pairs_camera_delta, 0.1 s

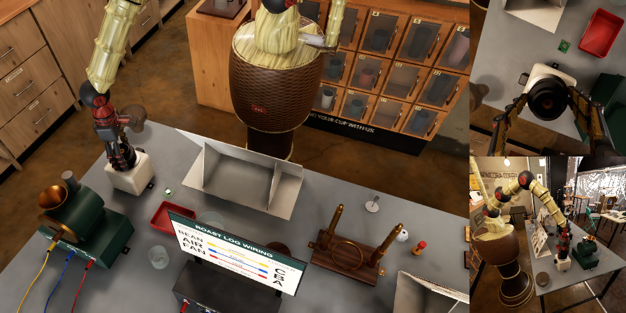R -386 -6 1175, 3 62 79, 5 78 -62, 91. Camera 1062, -2 -62 -78

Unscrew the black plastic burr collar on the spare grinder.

position x=+0 y=+0 z=+0 rotation rx=+1.0 ry=+18.1 rz=+22.9
